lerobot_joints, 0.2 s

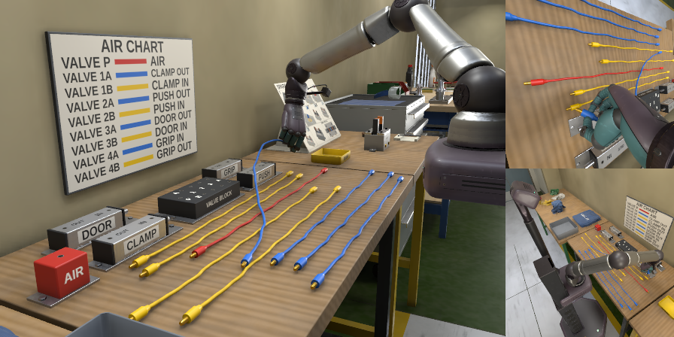R joints 49 57 42 72 -22 66 -146, 589 -217 90, 44 -20 -87, -56 70 -45, 3, tips 20 33 107, 18 56 109, 7 45 62, -10 43 56, -22 42 50. Torso joints 719. Base. Camera 47 1049 366, 46 -86 -24, -89 -47 -2
{"j1.pos": 48.9, "j2.pos": 57.2, "j3.pos": 42.3, "j4.pos": 72.1, "j5.pos": -22.2, "j6.pos": 65.7, "j7.pos": -146.0, "grip.pos": 3, "thumb_x.pos": 20.1, "thumb_y.pos": 32.8, "thumb_z.pos": 107.0, "index_x.pos": 18.4, "index_y.pos": 56.0, "index_z.pos": 108.6, "middle_x.pos": 6.7, "middle_y.pos": 44.8, "middle_z.pos": 62.1, "ring_x.pos": -10.0, "ring_y.pos": 43.3, "ring_z.pos": 55.7, "little_x.pos": -22.0, "little_y.pos": 41.9, "little_z.pos": 50.5, "t1.pos": 718.7, "forward.pos": 0.0, "left.pos": 0.0, "turn_left.pos": 0.0}

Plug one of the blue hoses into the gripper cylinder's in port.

{"j1.pos": 51.5, "j2.pos": 57.5, "j3.pos": 45.4, "j4.pos": 73.7, "j5.pos": -18.0, "j6.pos": 57.0, "j7.pos": -143.3, "grip.pos": 0, "thumb_x.pos": 21.6, "thumb_y.pos": 47.3, "thumb_z.pos": 97.9, "index_x.pos": 22.2, "index_y.pos": 39.8, "index_z.pos": 98.2, "middle_x.pos": 6.7, "middle_y.pos": 44.8, "middle_z.pos": 62.0, "ring_x.pos": -9.8, "ring_y.pos": 43.6, "ring_z.pos": 55.4, "little_x.pos": -21.6, "little_y.pos": 41.7, "little_z.pos": 50.8, "t1.pos": 718.7, "forward.pos": -0.1, "left.pos": 0.0, "turn_left.pos": 0.0}
